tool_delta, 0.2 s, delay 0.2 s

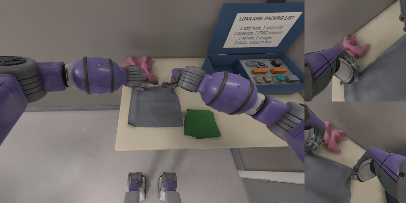R 110 467 366, 0 100 9, 0 -9 100, 0, tips 14 40 125, 20 51 125, 4 49 126, -13 47 122. L -52 506 385, 0 100 0, 0 0 -100, 16, tips 15 -31 124, 21 -62 126, 4 -62 125, -12 -63 122. Base. Head 0 60. Camera 1286, 0 87 50, 100 0 0

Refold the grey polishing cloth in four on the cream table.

R500500500t503519493i500489496m500493497r500500500 L485499500t500500499i500500499m500500500r500500500 B500500500
